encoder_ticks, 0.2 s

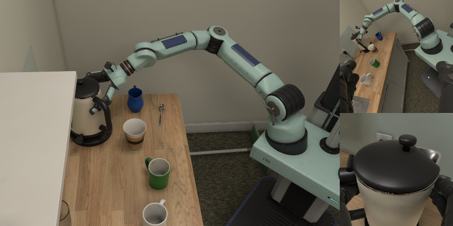R joints -72 -60 -79 91 -101 36 95, 558 -823 183, 84 -32 -44, -36 -93 0, 121, tips 0 -74 177, 15 67 178, -15 71 178. L joints -19 2 -4 86 -7 118 -63, 395 69 480, -21 -76 -61, -79 50 -35, 152, tips 0 92 177, 15 -91 178, -15 -91 178. Torso joints 495. Camera 1157 -2 1099, -58 -41 -71, -62 78 6
1228,1370,1148,3089,895,2462,3133,121,0,-74,177,15,67,178,-15,71,178,1837,2074,2001,3024,1973,3396,1336,152,0,92,177,15,-91,178,-15,-91,178,495

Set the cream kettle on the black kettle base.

1231,1371,1153,3091,900,2464,3132,106,0,-40,177,15,39,178,-15,45,179,1838,2072,2000,3026,1973,3397,1334,152,0,92,177,15,-91,178,-15,-91,178,495
